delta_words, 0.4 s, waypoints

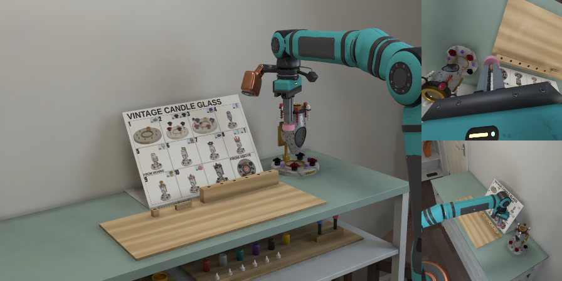R 222 401 1678, 0 100 0, -48 0 -88, 7. Camera 1424, -1 27 96, 100 4 0

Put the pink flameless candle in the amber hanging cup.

R right 30 up 73 away 128 tipaway 0 close 7
